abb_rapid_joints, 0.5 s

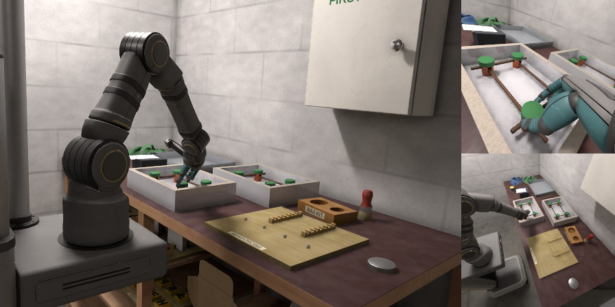R joints -17 22 5 119 -89 -24 105, 439 271 888, -21 46 -86, 91 42 0, 20, tips 13 16 105, 12 61 105, 5 37 54. Torso joints 511. Camera -231 -779 1199, 63 76 -17, 78 -63 6
MoveAbsJ [-17.5,21.8,4.5,118.9,-89.4,-24.4,105.2], vmax, fine, tool0;
g_MoveTo 20.3;
Set_thumb [12.8,16.1,104.6];
Set_index [12.4,60.6,105.4];
Set_middle [5.3,37.3,53.6];
Set_torso [511.1];

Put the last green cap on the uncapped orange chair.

MoveAbsJ [-17.3,22.8,4.9,119.0,-87.0,-24.3,102.5], vmax, fine, tool0;
g_MoveTo 6.3;
Set_thumb [12.4,16.0,104.6];
Set_index [12.5,59.5,105.3];
Set_middle [5.4,37.3,53.5];
